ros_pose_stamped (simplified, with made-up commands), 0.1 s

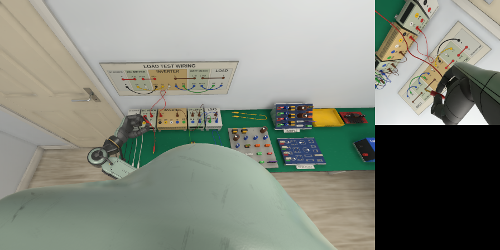R 393 291 370, 60 -80 -2, 78 59 -21, 0, tips 22 45 128, 25 67 131, 8 54 76, -14 52 67. Base. Head 15 61. Camera 93 17 1002, 46 12 -88, 26 -97 0
pose: {position: {x: 0.3931, y: 0.2913, z: 0.3700}, orientation: {x: 0.250, y: 0.669, z: -0.375, w: 0.591}}
gripper: {position: 0.0000}
thumb: {thumb_x: 0.0219, thumb_y: 0.0449, thumb_z: 0.1277}
index: {index_x: 0.0253, index_y: 0.0673, index_z: 0.1308}
middle: {middle_x: 0.0083, middle_y: 0.0543, middle_z: 0.0756}
ring: {ring_x: -0.0136, ring_y: 0.0517, ring_z: 0.0672}
base: {forward: 0.0000, left: 0.0000, turn_left: 0.000}
head: {pan: 0.263, tilt: 1.072}

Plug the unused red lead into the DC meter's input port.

pose: {position: {x: 0.4222, y: 0.3197, z: 0.3408}, orientation: {x: 0.235, y: 0.694, z: -0.331, w: 0.594}}
thumb: {thumb_x: 0.0255, thumb_y: 0.0664, thumb_z: 0.1147}
index: {index_x: 0.0289, index_y: 0.0461, index_z: 0.1164}
middle: {middle_x: 0.0083, middle_y: 0.0543, middle_z: 0.0757}
ring: {ring_x: -0.0136, ring_y: 0.0521, ring_z: 0.0667}
head: {pan: 0.265, tilt: 1.072}
